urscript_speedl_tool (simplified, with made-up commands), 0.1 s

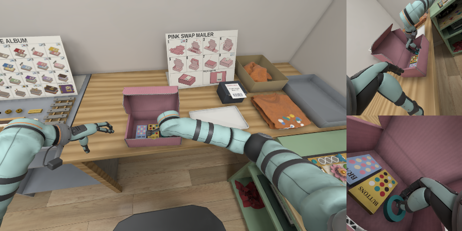R -22 553 363, 0 100 -1, -7 1 100, 2, tips 13 30 105, 18 46 105, 3 44 105. L -257 456 247, 9 99 10, -65 14 -75, 81, tips 12 13 102, 17 -90 104, 4 -92 104. Base. Head -8 43. Camera 1349, 2 78 63, 100 -2 0

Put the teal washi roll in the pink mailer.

right: speedl(in_tool([0.000, 0.000, 0.000, 0.00, 0.00, 0.00]), a=5)
right: rq_move(242)
right: set_thumb([0.000, -0.044, 0.011])
right: set_index([0.002, 0.023, 0.007])
right: set_middle([0.001, 0.034, 0.010])
left: speedl(in_tool([0.000, 0.000, 0.000, 0.00, 0.00, 0.00]), a=5)
left: rq_move(2)
left: set_thumb([0.000, 0.000, 0.000])
left: set_index([0.000, 0.000, 0.000])
left: set_middle([0.000, 0.000, 0.000])
set_base([0.000, 0.000, 0.00])
set_head([0.00, 0.00])
